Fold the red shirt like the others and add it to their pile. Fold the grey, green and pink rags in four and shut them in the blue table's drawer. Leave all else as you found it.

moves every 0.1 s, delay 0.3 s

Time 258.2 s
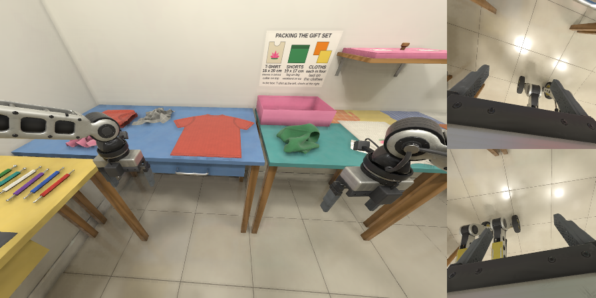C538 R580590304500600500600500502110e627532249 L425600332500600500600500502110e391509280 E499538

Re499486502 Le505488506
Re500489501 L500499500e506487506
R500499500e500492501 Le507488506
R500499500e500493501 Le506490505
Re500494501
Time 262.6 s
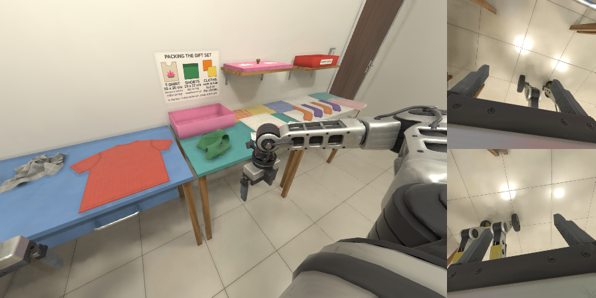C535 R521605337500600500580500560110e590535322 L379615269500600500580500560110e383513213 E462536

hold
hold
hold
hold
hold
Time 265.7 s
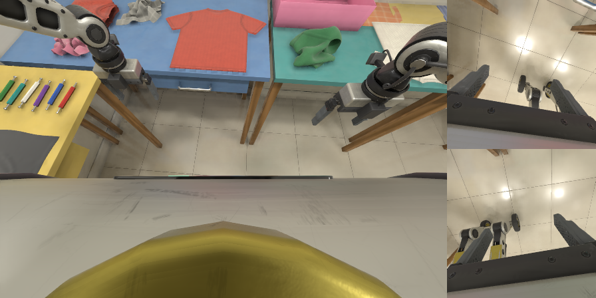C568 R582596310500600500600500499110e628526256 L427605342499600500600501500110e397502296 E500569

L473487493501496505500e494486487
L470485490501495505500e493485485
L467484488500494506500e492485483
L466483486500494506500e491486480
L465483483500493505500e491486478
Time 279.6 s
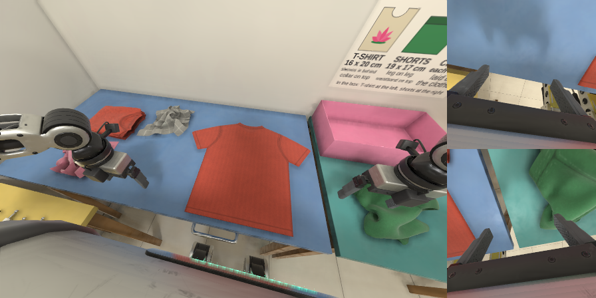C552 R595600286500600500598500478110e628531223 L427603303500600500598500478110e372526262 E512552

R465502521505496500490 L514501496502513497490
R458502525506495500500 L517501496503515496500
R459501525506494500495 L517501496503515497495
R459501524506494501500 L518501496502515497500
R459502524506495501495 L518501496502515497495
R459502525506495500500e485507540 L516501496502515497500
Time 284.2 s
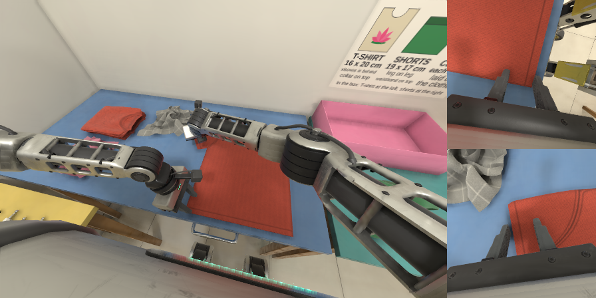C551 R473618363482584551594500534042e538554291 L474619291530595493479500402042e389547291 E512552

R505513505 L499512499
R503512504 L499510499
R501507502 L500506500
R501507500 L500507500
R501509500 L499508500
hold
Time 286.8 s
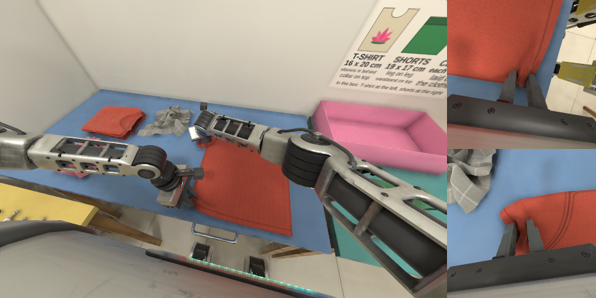C551 R477621366482583552594500533020e539556291 L475622294530595493479499402020e390548293 E512552

R504502502500500499497 L501502504501500500497
R504502502 L500502504
R504502501 L500502504
hold
hold
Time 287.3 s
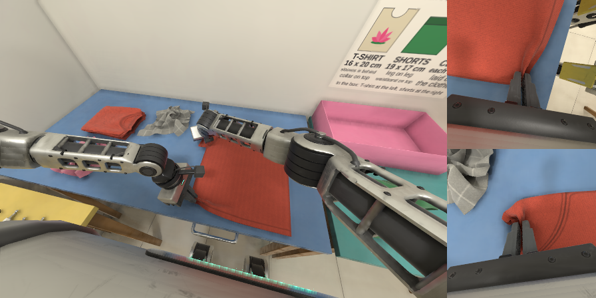C551 R479621366481583552594500534006e541556291 L475622296530595493478500402005e390548293 E512552

L500502502
hold
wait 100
R503494501498504502500 L501496501500500503500
R506485500496508504500e508491507 L502491501501500505500
R509480500495509504500 L505488500502500505500
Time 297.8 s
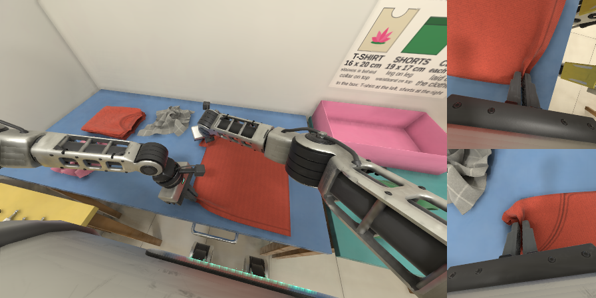C551 R480621366481583552594500534006e541556291 L475622297530595493478500402005e390548293 E512552

R510480498495509504500 L507487498502500505500
R514482497496509505500 L509488498501500506500e517499517
R517484497496509505500 L511490498501500506500
R520485497496509505500 L513491497501500506500
R521486496497508505500 L514492497501500506500
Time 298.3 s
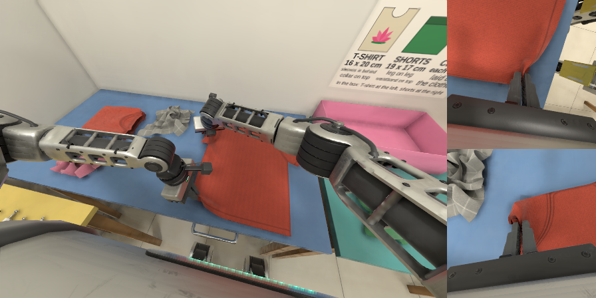C551 R484612365483586548598509520006e547552293 L478616296522597495478500402005e394548297 E512552

R524489495497508505500 L514493497501500506500
R526491495497508505500 L515494497501500506500
R527494495497508505500 L515495497501500505500
R527496494497509505500e528499495 L516497497501500505500
R528499494497509506500 L516499497501500506500
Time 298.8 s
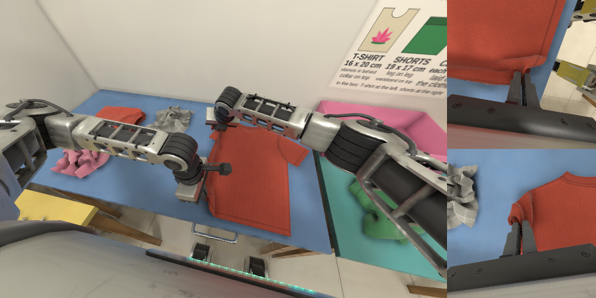C551 R496605363482587546598519503006e561551294 L485612295511599497478500402005e407550307 E512552

R528500495497508506500 L515500496501500506500
R527504495497508505500 L515501497501500505500
R526506494498508505500 L514503497501500505500
R525508495498508506500 L513504497501500506500
R523510496499508506500 L513505497502500506500
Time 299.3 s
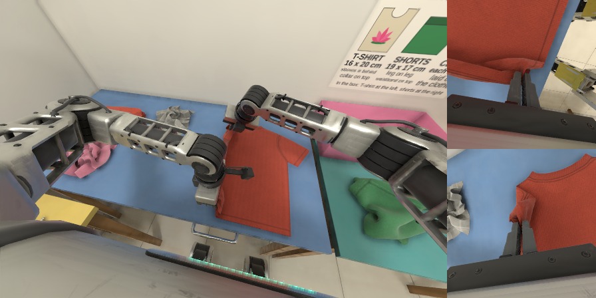C551 R511604360480587544595529486006e576552290 L493611293500600500479500402005e423552314 E512552

R520512496499507506500 L511507497502500505500
R518514496499507506500 L509508498501500505500
R514516496499508506500e511508490 L507509499501500505500
R511518497499508505500 L505510498501500505500
R508519498500508505500 L504511499501500506500
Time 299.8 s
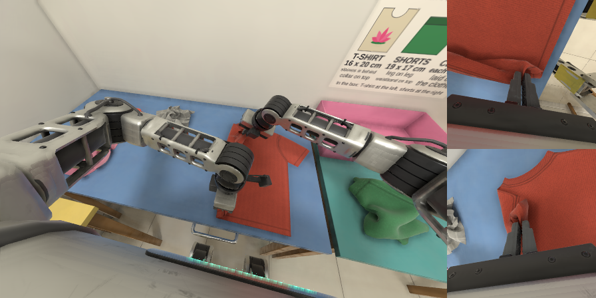C551 R523609357477586545588539472006e587557283 L500614291490599502479500402005e438555316 E512552

R506517499500507506500 L503511500501500505500
R503511500500504504500 L501507500501500503500
R501504500 L500502499
hold
L500500500
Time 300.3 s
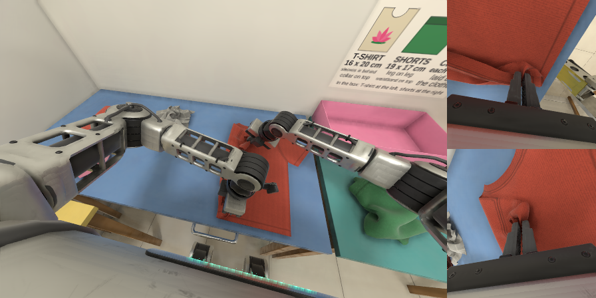C551 R528618356474584548579547460006e591562278 L503619291480598504479500402005e447558315 E512552

R499499500 L500499500
R497489501500496497500 L499493501499500498500
R494479502500493494500 L497487501499500496500
R490476502500491493500 L493484501499500495500
R486478503500490493500 L491485502499500495500
R481480504501491493500 L489487502499500495500
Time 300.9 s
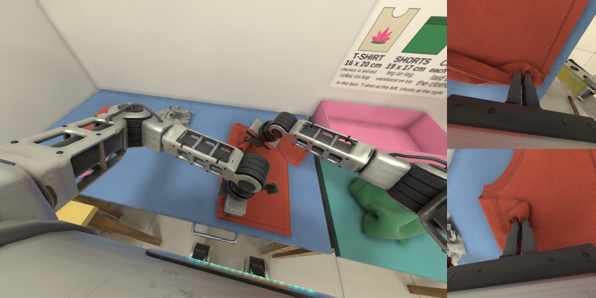C551 R528617356475584548580546462006e591562278 L502618291481598504479500402005e446557315 E512552

R477482505502491493500e482485517 L487489502499500495500
R473485506502490493500 L484491503499500495500
R471488506502490493500 L483494504499500495500e471491497
R469493506502491493500 L481497504499500495500
R468496507503491493500 L480499504498500496500
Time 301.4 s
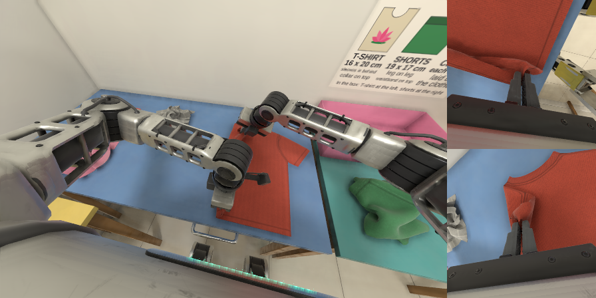C551 R519605358478587545591535477006e585554285 L497610292490599502479500402005e435554316 E512552

R467501507503490493500 L480501504498500496500
R467504507503490494500 L480504504499500495500
R468508506504490494495 L481507503499500495500
R470511506504490494500 L482509503499500495500
R473515506504490494500 L484511503499500495500
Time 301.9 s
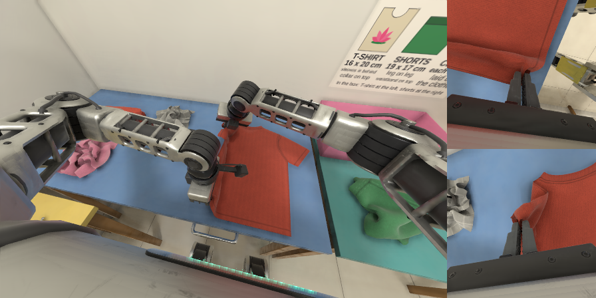C551 R502602362482588545597523496006e569550293 L487609294499600500479499402005e418550313 E512552

R475518505505490494500 L485513503499500495500
R479521503505489494500 L488514502499500495500
R484522502505489495500 L491516501499500496500
R489523502505489495500e484506496 L495517502499500496500
R493523501505490495500e488506496 L497516501499500495510
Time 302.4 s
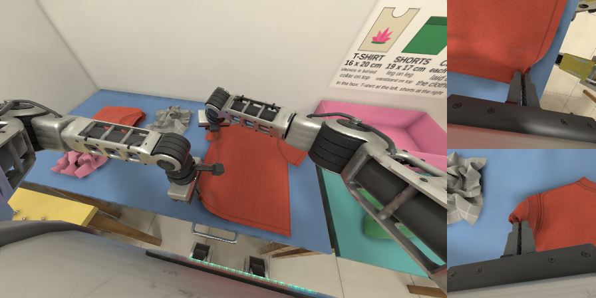C551 R486609365483586548598511516004e551551294 L478614296509600498479500402005e402549304 E512552

R496514500503494497500 L497509497
L498503494500500499515
R500500500 L499500493
L499500494500500500514
L499500493
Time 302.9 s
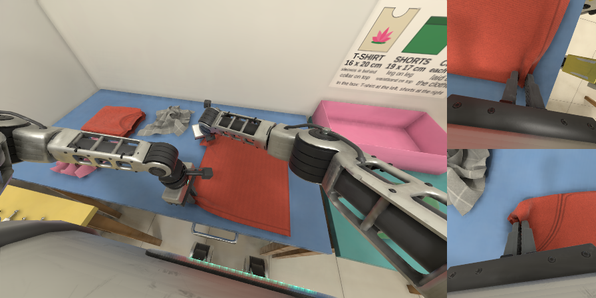C552 R481620366482584551594500533004e543555292 L475622296517599496478500402015e396550298 E512552

L499500494500499500497
L498497497500493502500
L498495500500488503500
L499494501500485504500
L499494501500485504500
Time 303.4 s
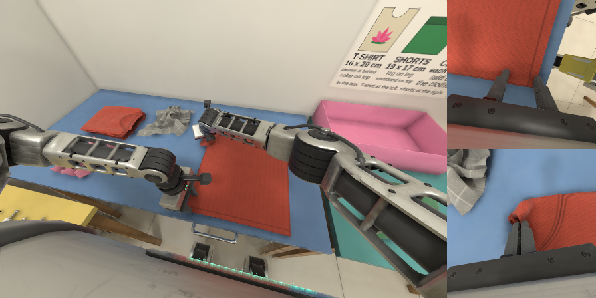C551 R480620366482584551594500533004e543555292 L474622293517599496479500402041e395550297 E512552

L499494501500485504500
L499495500500485504500
L499497499499484503500
L499499499499484503500e504501504
L499500498498484503500
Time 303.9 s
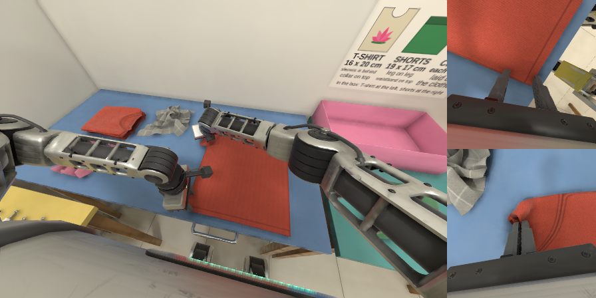C551 R480620366482584551594500533004e543555292 L473618293511599500505499400041e396551298 E512552

L499500498498484502500
L499500497498485502500
L499500497498485502497
L499500498497484503500
L499500498497484503500
